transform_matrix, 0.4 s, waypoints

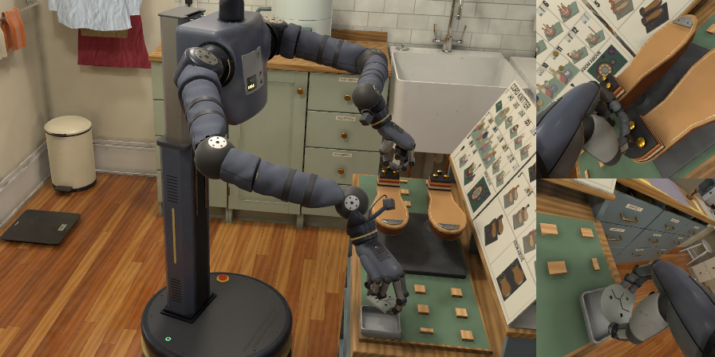R 662 -475 83, 0 0 -100, 89 -46 0, 54, tips 15 11 124, 23 81 125, 6 80 125, -10 43 56, -22 42 51. L 567 -25 177, 0 0 -100, -99 -13 0, 0, tips 17 -40 106, 19 -50 107, 7 -45 63, -10 -43 56, -22 -42 51. Base. Camera 877 -1618 923, -36 82 -44, 91 41 3
right matrix: 0.462 0.887 0.001 0.662 0.887 -0.462 0.000 -0.475 0.000 0.001 -1.000 0.083; gripper: 0.054; thumb: 0.015 0.011 0.124; index: 0.023 0.081 0.125; middle: 0.006 0.080 0.125; ring: -0.010 0.043 0.056; little: -0.022 0.042 0.051
left matrix: 0.128 -0.992 0.001 0.567 -0.992 -0.128 0.003 -0.025 -0.003 -0.002 -1.000 0.177; gripper: 0.000; thumb: 0.017 -0.040 0.106; index: 0.019 -0.050 0.107; middle: 0.007 -0.045 0.063; ring: -0.010 -0.043 0.056; little: -0.022 -0.042 0.051
base: 0.000 0.000 0.000

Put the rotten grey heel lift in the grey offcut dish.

right matrix: 0.462 0.887 0.002 0.662 0.887 -0.462 -0.001 -0.475 0.000 0.002 -1.000 0.084; gripper: 0.040; thumb: 0.015 0.036 0.120; index: 0.022 0.070 0.124; middle: 0.006 0.068 0.123; little: -0.021 0.041 0.052
left matrix: 0.128 -0.992 0.002 0.544 -0.992 -0.128 0.003 -0.005 -0.003 -0.002 -1.000 0.199; thumb: 0.018 -0.047 0.103; index: 0.020 -0.045 0.103; ring: -0.010 -0.044 0.055; little: -0.021 -0.041 0.052
